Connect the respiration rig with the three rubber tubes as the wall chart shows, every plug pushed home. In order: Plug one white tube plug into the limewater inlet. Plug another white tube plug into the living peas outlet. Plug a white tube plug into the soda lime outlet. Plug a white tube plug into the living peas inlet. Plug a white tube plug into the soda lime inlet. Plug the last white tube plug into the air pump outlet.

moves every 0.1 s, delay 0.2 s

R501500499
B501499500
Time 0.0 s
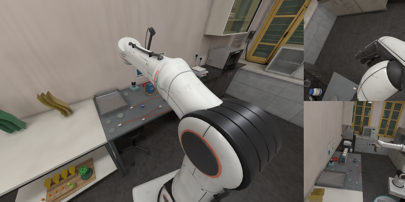C538 R532562403534538586576544451137t521485675i530648677m506649678r482650673l460647646e530538272

R501499500 B503495500
B506489500
B509483500
B513478500
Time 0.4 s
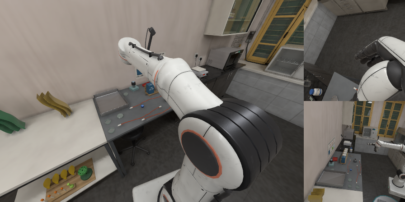C538 R532561403534537586576544451137t521484675i530648677m506649678r482650673l460647646e530538272

B516473500
B518469500
B521464500
B523459499
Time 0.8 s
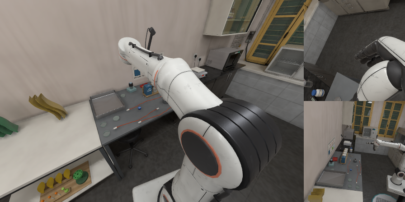C538 R532562403534538586576544451137t521484675i530648677m506649678r482650673l460647646e530538272

B526455499
B528452500
B530447500
B532444500
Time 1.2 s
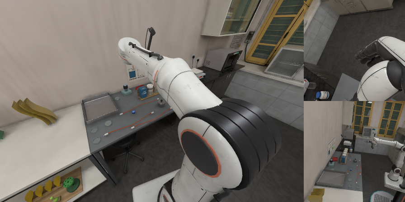C538 R532561403534537586576544452137t521484675i530648677m506649678r482650673l460647646e528538270

B533442500
B534441499
B535439499
B536437500
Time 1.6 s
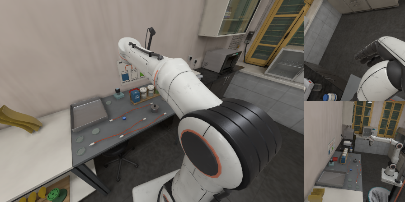C538 R532562403534538586576544451137t521484675i530648677m506649678r482650673l460647646e528538269

B536437500
B537437500
B537436499
B536437499
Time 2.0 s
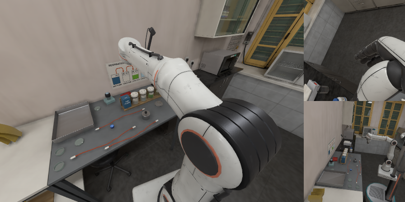C538 R532562403534538586576544452137t521484675i530648677m506649678r482650673l460647646e530538272

B535439500
B535439500
B533442499
B532444500
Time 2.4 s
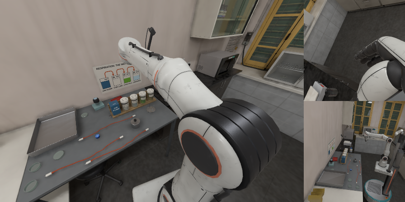C538 R532562403534538586576544451137t521484675i530648677m506649678r482650673l460647646e530538271

B530448500
R499499498 B529450500
B527453499
B524457500
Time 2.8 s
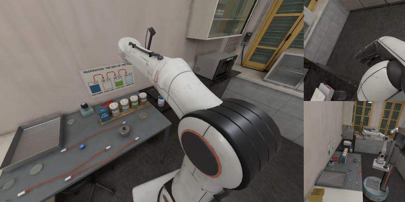C538 R532562403534538586576544451137t521484675i530648677m506649678r482650673l460647646e530538271

B522462500
B519467500
B516472500
B513477500
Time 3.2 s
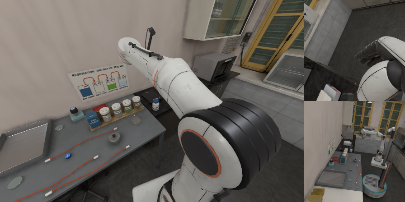C538 R531562403534538586576544452137t521484675i530648677m506649678r482650673l460647646e528538270

B510482499
B508487500
B504493500
hold
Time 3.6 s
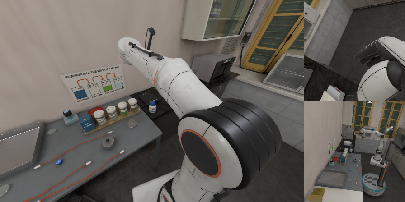C538 R531562403534538586576544452137t521484675i530648677m506649678r482650673l460647646e530538271

hold
hold
hold
hold
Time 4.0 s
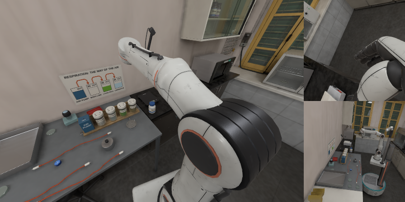C538 R532562403534538586576544452137t521484675i530648677m506649678r482650673l460647646e530538272

hold
Ri498500500m500482499r500493501l500499500
Ri495500500m500444486r500461498l502479508
Ri493500499m502421452r502417467l507436502
Ri494500499m503437433r503419431l510413468
Rm503471446r503454427l507435435
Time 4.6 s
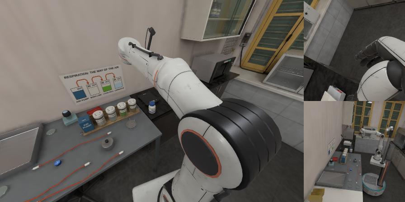C538 R531562403534538586576544451123t521485675i526648677m505608671r482622673l461633651e530538272

Rr501490456l503475441
Rm500499493r501500487l500500469
Rm500500498r500500497l501500494
Rl501500497
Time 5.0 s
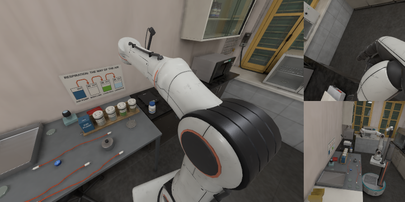C538 R531562403534538586576544451100t521484675i522648676m509562607r485557596l469554590e530538272

hold
Rr500501499
Rl500501499
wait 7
R491503498498495501500t500504501i500489502
R481506496496490502500t500509501i500483502
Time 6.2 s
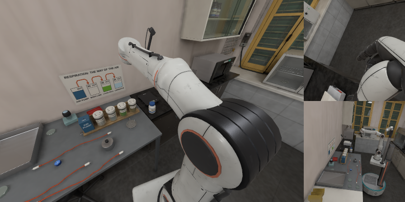C538 R532562403534538586576544451100t521484675i522648676m509562606r486557594l470556585e530538272

R475509495494487503500t500511501i500483501
R472511496493484504500t500513500i500487500
R471511497493483505500t500512500i500487500
R471511497493482505500t500512500i500486500
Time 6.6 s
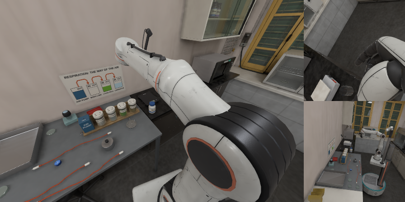C538 R520566402516545588582543462077t522497677i522628678m509562606r486557594l470556585e532538268

R470511498493481506500t500513500i500487497
R471511498494482506500t500512500i500488489
R472511497494482505500t500511500i501488481
R472511496494482505500t500510497i502489483
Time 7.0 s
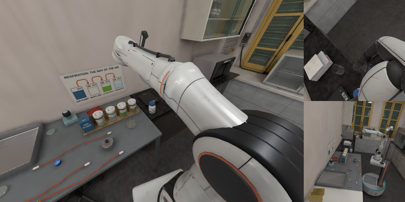C538 R507571401493553584586546478055t522511677i522612676m509562606r486557594l470556585e534538265

R471512496494481506500t500510489i502490490
R471512496495481506500t501511482i501490497
R471513495495481505500t500507485i500494499
R471513494496481505500t501508488i500496500
